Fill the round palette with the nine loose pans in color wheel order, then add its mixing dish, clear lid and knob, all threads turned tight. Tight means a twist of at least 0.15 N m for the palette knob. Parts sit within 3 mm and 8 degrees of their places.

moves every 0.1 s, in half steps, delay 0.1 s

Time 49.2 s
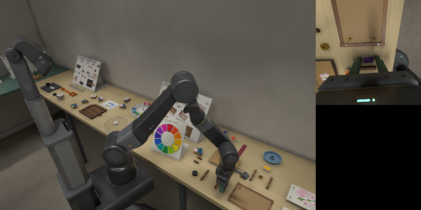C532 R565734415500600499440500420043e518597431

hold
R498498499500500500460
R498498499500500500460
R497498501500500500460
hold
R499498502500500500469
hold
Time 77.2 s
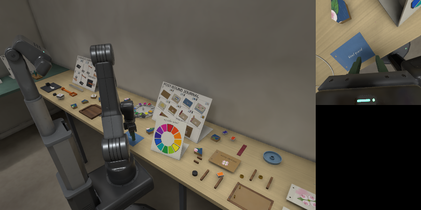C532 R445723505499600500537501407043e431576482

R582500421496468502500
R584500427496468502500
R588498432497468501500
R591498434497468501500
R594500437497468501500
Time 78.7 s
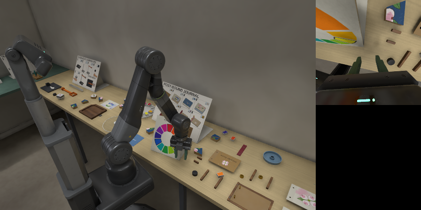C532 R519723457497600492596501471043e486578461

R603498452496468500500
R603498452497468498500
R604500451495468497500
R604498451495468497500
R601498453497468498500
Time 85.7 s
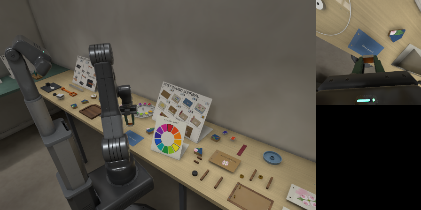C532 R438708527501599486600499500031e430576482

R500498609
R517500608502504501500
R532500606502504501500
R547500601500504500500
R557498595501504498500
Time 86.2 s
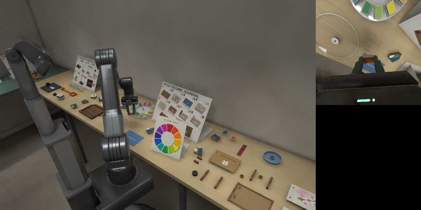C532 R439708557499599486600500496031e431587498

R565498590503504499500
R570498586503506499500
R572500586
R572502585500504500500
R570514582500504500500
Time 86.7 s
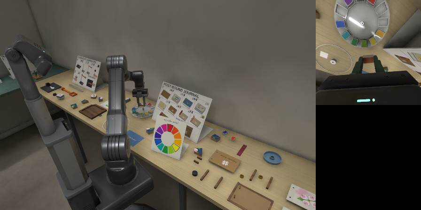C532 R456708582499599486600500491031e439601513

R566534577501504498500
R552552561503504499500
R534562541502504501500
R516556519
R506542506501502498500
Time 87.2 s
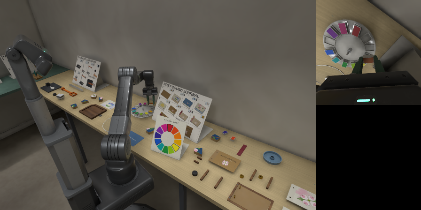C532 R471719600498599486599500488031e448623527

R500522500
R498508499
R499500497
hold
hold
hold
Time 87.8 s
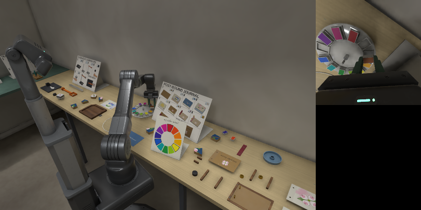C532 R472725602499599486599499487031e448628529

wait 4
R503498495
hold
R500496496
hold
hold
R500512500
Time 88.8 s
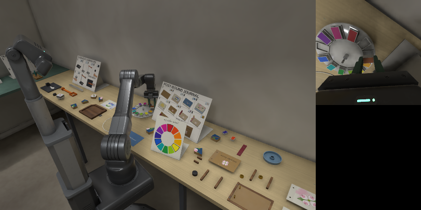C532 R472725601499599486599499487031e448627529

R500524500
R500524500
R501514498502500501500
R499512497
R499510497
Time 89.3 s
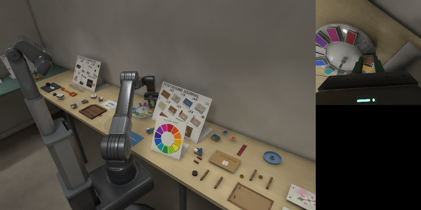C532 R472730602498599486599500487031e449630530

hold
hold
hold
R499500497500500500526
hold
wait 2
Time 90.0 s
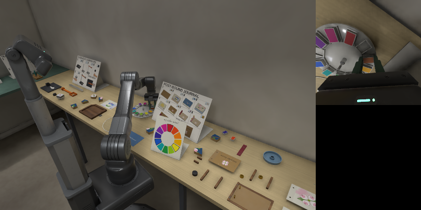C532 R472731601499599486599500487031e449631530

hold
hold
R501486498500502500500
R501464498500504500500
R500434496502510501500
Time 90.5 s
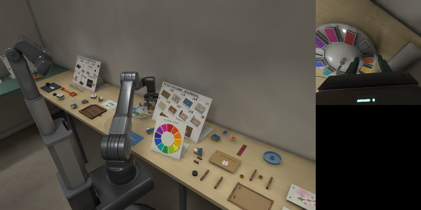C532 R472730601498599486599500486057e449631530

R499408495503518499500
R501390491503522499500
R501388487501524498500
R503390479500526500500
R504392470500526500500
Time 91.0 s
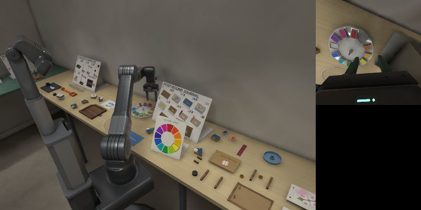C532 R473707600497599488596500471057e449617523

R508398456502524501500
R511410439503524499500
R517432421501526498500
R520458405501526498500
R522482394500526500500
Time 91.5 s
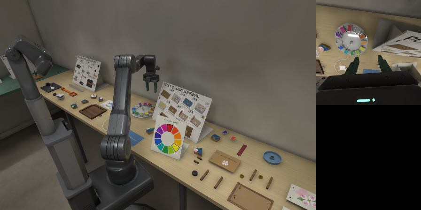C532 R475683587495599491586500449057e450596508

R524492391500524500500
R526496392501524498500
R526498392501526498500
R528498391501526498500
R532498393500524500500
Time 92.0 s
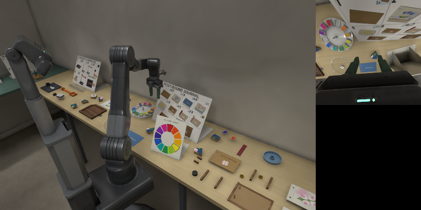C532 R482680559494600494572500430057e452580487

R537498396500524500500
R545498399501526498500
R553498401499526497500
R559498405499524497500
R567500412499524497500
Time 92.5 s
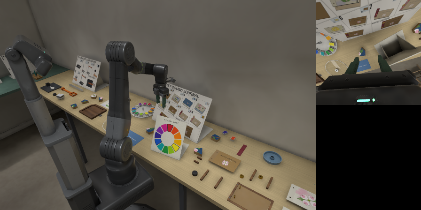C532 R493680532493600496553501415057e454571469

R575498419501526498500
R580498425500526500500
R589498434499524497500
R594500445499524497500
R599500452499526497500
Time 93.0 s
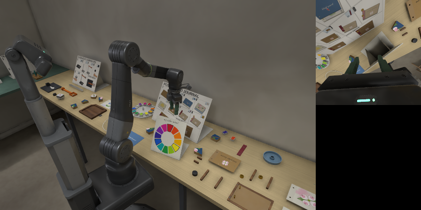C532 R514680511494600499532501405057e461569461

R603500461499526497500
R606498471499524497500
R608500479499524497500
R608500483499526497500
R608498491499526497500
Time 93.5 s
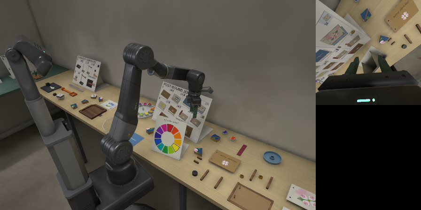C532 R542680502495600500509500400057e476574463

R608498495499524497500
R608500499499524497500
R609498500500526496500
R608502502500526496500
R608508502501524498500
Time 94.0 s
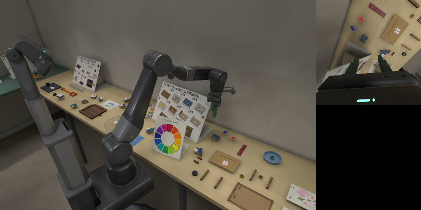C532 R571680501496600500485500401057e494586468

R599528501501524498500
R588554501499526497500
R566576502500526496500
R548592501500524496500
R532602501499524497500
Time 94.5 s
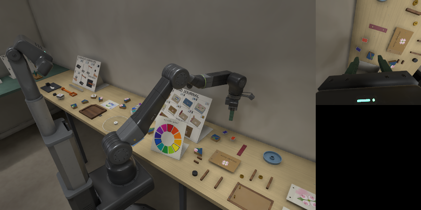C532 R596691502498600501463500407057e514605472

R521608501499526497500
R512600500499524497500
R504586500499520497500
R500566500499516497500
R498542499499510497500
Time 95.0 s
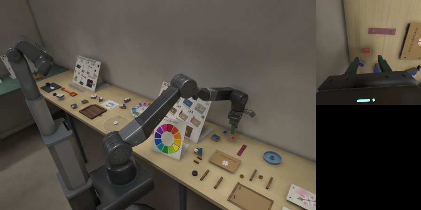C532 R602718502499600500443500418057e522620476

R498522499
R499506502500502500500
R497500501
hold
hold
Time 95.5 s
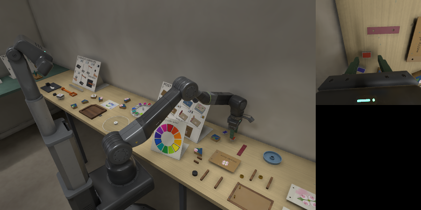C532 R602724502500600500439500421057e524623477

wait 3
R497498501
hold
hold
R497498501
hold
R497500501
R498516499501506498500
R498532499500510500500
R498538499500508500500
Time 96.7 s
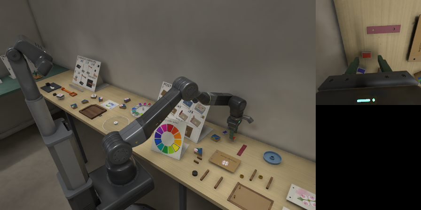C532 R602727502500600500437500422057e524623477

R498532499
R498520499
R498514499
hold
hold
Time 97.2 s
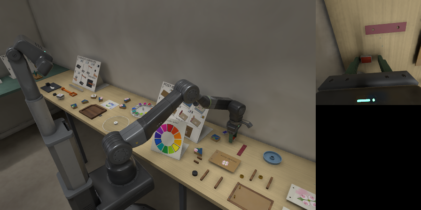C532 R602734502500600500435500424057e525628478

hold
R497498501500500500460
R497498501500500500460
R498498499500500500460
R498498499
R498498499500500500460
R497498501500500500469
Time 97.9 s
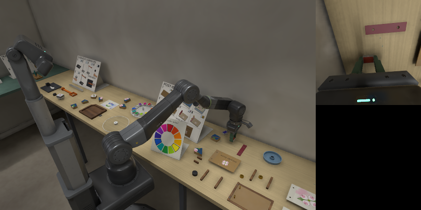C532 R602733502500600500435500424031e525628478

hold
R498498499
R498486499
R498462499
R496432500500502500500
R494406499500506500500
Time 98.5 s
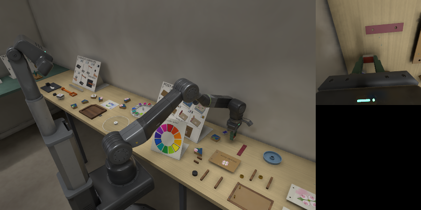C532 R602728502500600500435500424031e525626478

R492388502500506500500
R487384502500506500500
R482386503500506500500
R474388505500506500500
R460392509500506500500
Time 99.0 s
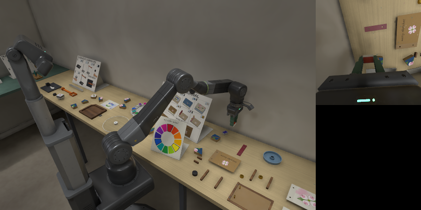C532 R599699503501600500431501428031e517611475

R444400511499506502500
R428418515499506502500
R409448520500506500500
R393472522500506500500
R388488524500506500500
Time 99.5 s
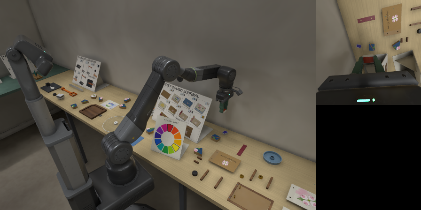C532 R581679507501600500427501432031e502593472

R388496524500506500500
R387500525501506503500
R389498529501506503500
R391498535500506500500
R390498539500506500500
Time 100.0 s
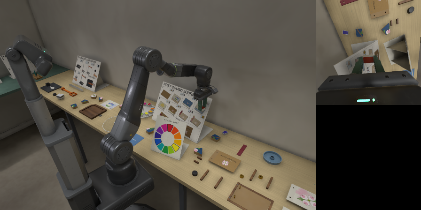C532 R551678514500600500423500436031e482580470

R393498543500506500500
R397498550502506501500
R400498557502506501500
R405500562499506502500
R409500566499506502500
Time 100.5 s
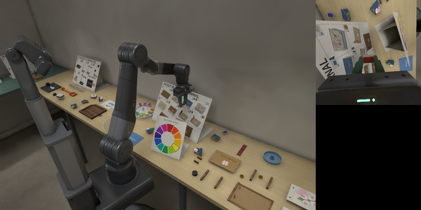C532 R523678527501600500420501440031e467574470

R412498573502506501500
R416498578502506501500
R423498582502506501500
R429498588502506501500
R434498591502506501500
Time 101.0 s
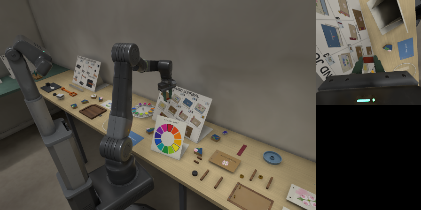C532 R501678548500600500416500445031e458575478

R439498594500506500500
R444500597500504500500
R449500600502504501500
R454498600502506501500
R455498601502506501500
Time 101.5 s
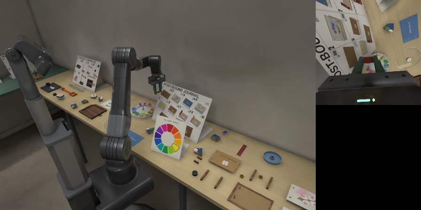C532 R486678575500600500414500449031e453584494

R457502603502506501500
R458512601502506501500
R461534591501506498500
R466562575501506498500
R475586557502506501500
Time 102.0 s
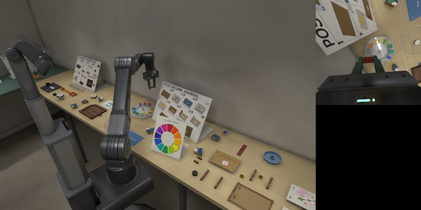C532 R475684602501600499411500454031e449602513

R484600542502506501500
R489606526503506499500
R492610516503506499500
R495602509502506501500
R498590503500506500500
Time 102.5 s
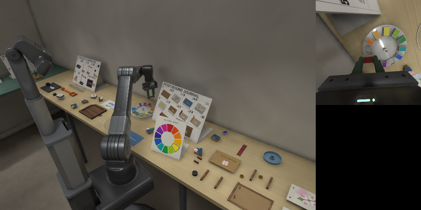C532 R471712611500600500409500459031e447621526

R500566500
R499544497
R499522497502502501500
hold
hold
